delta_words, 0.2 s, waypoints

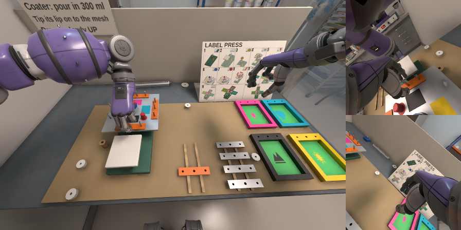R 285 234 315, 0 100 -1, -30 1 96, 39, tips 15 20 124, 24 74 125, 6 73 125, -10 40 66. L -157 328 244, 2 100 -2, -5 2 100, 29, tips 14 -25 124, 24 -69 125, 6 -69 125, -10 -43 56. Base. Head -3 50. Camera 462, 0 76 65, 100 0 0

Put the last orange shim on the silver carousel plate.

R right 0t500500500i500499500m500500500r500500500 L right 31 up 16 near 18 tipaway 0 open 2t500501500i500499500m500499500r500503507 B500500500
